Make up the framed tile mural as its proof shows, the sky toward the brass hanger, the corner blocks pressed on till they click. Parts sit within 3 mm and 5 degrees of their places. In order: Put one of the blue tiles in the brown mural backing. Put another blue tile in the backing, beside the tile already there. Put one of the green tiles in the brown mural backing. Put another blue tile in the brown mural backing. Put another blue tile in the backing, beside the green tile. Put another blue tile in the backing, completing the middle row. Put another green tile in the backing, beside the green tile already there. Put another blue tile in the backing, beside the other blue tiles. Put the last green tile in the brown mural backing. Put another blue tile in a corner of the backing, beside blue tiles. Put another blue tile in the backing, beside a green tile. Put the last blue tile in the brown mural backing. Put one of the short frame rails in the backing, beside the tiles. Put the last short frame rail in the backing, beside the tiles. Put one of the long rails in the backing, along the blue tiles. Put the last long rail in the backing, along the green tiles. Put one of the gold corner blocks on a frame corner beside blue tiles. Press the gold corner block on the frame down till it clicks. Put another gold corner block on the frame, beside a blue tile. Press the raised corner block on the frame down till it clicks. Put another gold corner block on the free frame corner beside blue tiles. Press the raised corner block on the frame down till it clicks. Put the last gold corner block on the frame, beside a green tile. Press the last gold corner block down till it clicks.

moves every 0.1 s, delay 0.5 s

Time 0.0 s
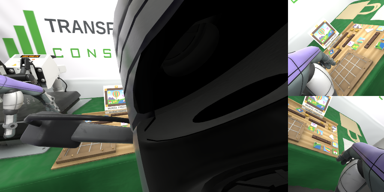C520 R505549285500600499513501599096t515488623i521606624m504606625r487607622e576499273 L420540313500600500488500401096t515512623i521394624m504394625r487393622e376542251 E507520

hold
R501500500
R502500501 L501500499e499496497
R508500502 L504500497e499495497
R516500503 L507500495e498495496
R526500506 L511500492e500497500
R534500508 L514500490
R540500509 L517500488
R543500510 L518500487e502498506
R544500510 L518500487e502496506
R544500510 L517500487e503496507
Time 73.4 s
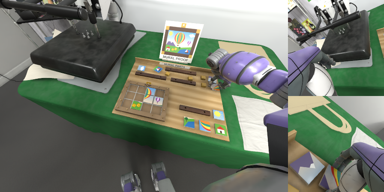C557 R611623350499600500598501479048t515516625i523579626m506579625r490540562e604552286 L423526280500600500528500404096t515512623i521394624m504394625r487393622e377524228 E484557

R440498490500478500500e498502501
R432500488499475500500r500501499e494505505
R426501487499472500500
R424501487500471500500
R423500488500471501500
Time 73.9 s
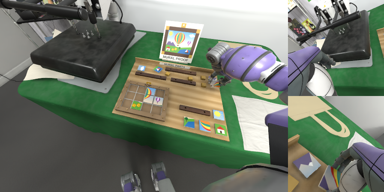C557 R601615349500600500600500490047t515515624i524577625m506578625r490541557e606550284 L423526280500600500528500404096t515512623i521394624m504394625r487393622e377524228 E484557

R425500488499472501500e474517517
R425500488499472500500e469516519
R424500487500472500500e465516519
R424500487500472501500e462516518
R426500488500473501500e460514517
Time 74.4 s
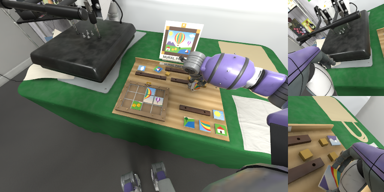C557 R565615343500600500593500537047t515515624i524577625m506578625r490542556e599557289 L423526280500600500528500404096t515512623i521394624m504394625r487393622e377524228 E484557

R426500488500472500500e457511516
R430500488500474500500e458508514
R442501490500478501500e464505511
R453502492500482501500e471504508
R470503495500489500500e481502504
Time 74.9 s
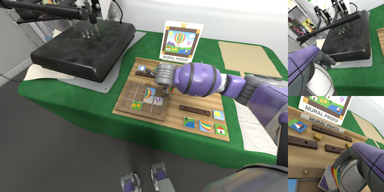C557 R526615336500600500563500578047t515515624i524577625m506578625r490542556e580565298 L423526280500600500528500404096t515512623i521394624m504394625r487393622e377524228 E484557

R483505497500494500500
R493506499500497501500
R499507500
R501506500
R501505500
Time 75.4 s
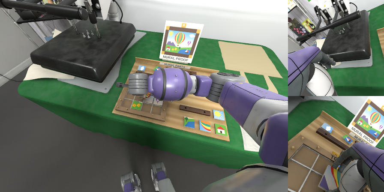C557 R495615331500600500528500596047t515515624i524577625m506578625r490542556e563568304 L423526280500600500528500404096t515512623i521394624m504394625r487393622e377524228 E484557

R500503500
hold
hold
hold
R500501499
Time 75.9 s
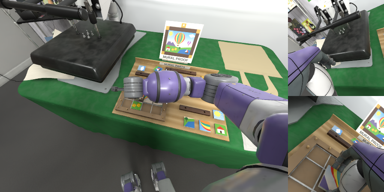C557 R492619330500600500524500597047t515515624i524577625m506578625r490542556e562569303 L423527280500600500528500404096t515512623i521394624m504394625r487393622e377524228 E484557

R499501498500501500500
R499502498
R499502499
hold
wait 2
Rt501506500i499497500m500497500
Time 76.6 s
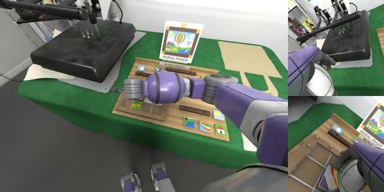C557 R492619330500600500525500597047t515515624i524577625m506578625r490542556e562570303 L423527280500600500528500404096t515512623i521394624m504394625r487393622e377524228 E484557

R500499500t500501500i500499500m500499500
Rt500499500i500501500m500501500
R500498500t500499500i500502500m500502500
R500497500t500498500i500503500m500503500
R501495500t500494500i500507500m500507500r500499504
R502493500r500498506
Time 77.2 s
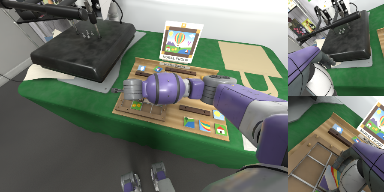C557 R492620330500600500525500597049t515514624i524578625m506578626r490542556e561570303 L423527280500600500528500404096t515512623i521394624m504394625r487393622e377524228 E484557

R505492501r500498506
R514493504r500499506
R525494508500501500500
R539496512500502500500e536488496
R552498515500503500500e546483492
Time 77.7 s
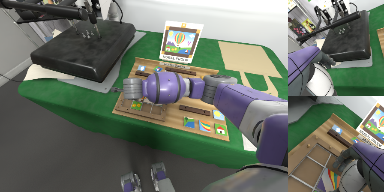C557 R492618330500600500525500597058t515511624i524583625m506583626r490541558e562569303 L423527280500600500528500404096t515512623i521394624m504394625r487393622e377524228 E484557

R562499518500503500500r500500501e553479486
R568500520499503500500e556476479
R570500520500503500500e553474475
R571500521500503500500e548471474
R571500521500503500500e542471473
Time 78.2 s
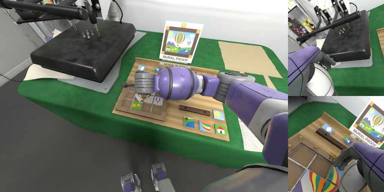C557 R508615334500600500527500596062t515508624i524585625m506586626r490540565e576564301 L423526280500600500528500404096t515512623i521394624m504394625r487393622e377524228 E484557

R572500521500503500500e536470473
R571500521500503500500
R571500521500503499500
R571500521500504499500
R571500521500504500500
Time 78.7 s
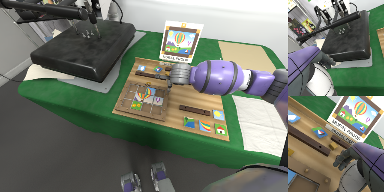C557 R544615345500600500532501595063t515508624i524585625m506586626r490540566e603550289 L423526280500600500528500404096t515512623i521394624m504394625r487393622e377524228 E484557

R571499521501503500500
R568500519501503500500
R562501518500503500500
R553502516500503500500
R538504512
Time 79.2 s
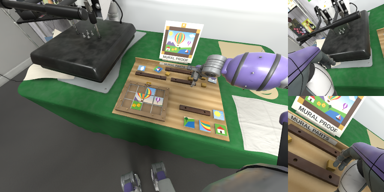C557 R581615356500600499538501593063t515508624i524585625m506586626r490540566e614538277 L423526280500600500528500404096t515512623i521394624m504394625r487393622e377524228 E484557

R526505508
R513506504
R505507501
R501507500
R500506500
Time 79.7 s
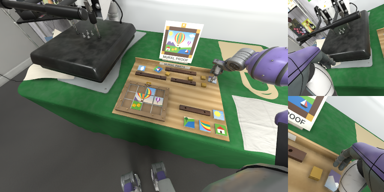C557 R610616365499600499542501591063t515508624i524585625m506586626r490540566e616536275 L423526280500600500528500404096t515512623i521394624m504394625r487393622e377524228 E484557

hold
hold
hold
R500505500500501500500
R500510500
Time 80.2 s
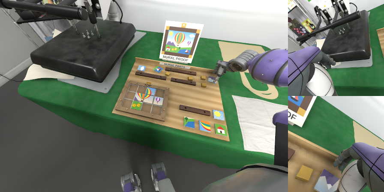C557 R614619366499600500542501591063t515508624i524585625m506586626r490540566e615538276 L423526280500600500528500404096t515512623i521394624m504394625r487393622e377524228 E484557

R499513500
R500512500e497503505
R500509500
R500504501
hold
hold
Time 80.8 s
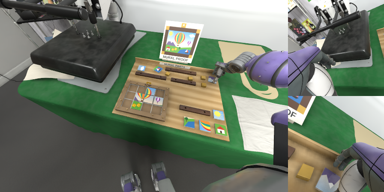C557 R614622366499600500543501590063t515508624i524585625m506586626r490540566e614540277 L423526280500600500528500404096t515512623i521394624m504394625r487393622e377524228 E484557

R500503499
hold
hold
Rt500506500i500495500m500495500
hold
Ri500495500
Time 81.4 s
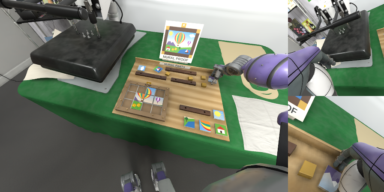C557 R614625366500600500543500590062t515508624i524585625m506585625r490540566e613540278 L423526280500600500528500404096t515512623i521394624m504394625r487393622e377524228 E484557

R499503499t500505500i500495500m500495500
Ri500495500
Rt500504500m500495500
Rt500505500i500499500m500495500
Rt500499500
